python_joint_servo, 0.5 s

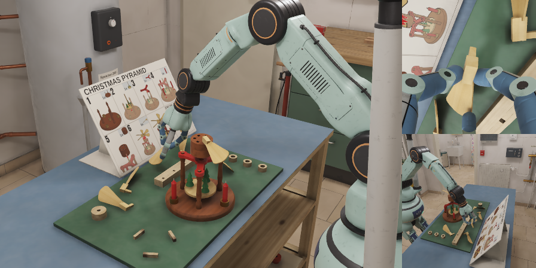R joints 10 38 89 17 25 160, 627 -84 82, 37 4 -93, -93 8 -37, 42, tips 0 -15 147, 9 8 146, -52 30 147. Torso joints 274. Base. Camera -161 903 738, 50 -75 -44, -83 -56 2
arm.servo_j([0.169, 0.665, 1.556, 0.300, 0.428, 2.797])
arm.gripper.move(0.042)
arm.move_thumb(0.000, -0.015, 0.147)
arm.move_index(0.009, 0.008, 0.146)
arm.move_middle(-0.052, 0.030, 0.147)
torso.move(0.274)
base.move(0.000, 0.000, 0.000)

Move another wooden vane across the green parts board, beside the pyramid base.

arm.servo_j([0.131, 0.427, 1.608, 0.042, 0.847, 2.287])
arm.gripper.move(0.026)
arm.move_thumb(0.000, -0.010, 0.145)
arm.move_index(0.007, 0.004, 0.145)
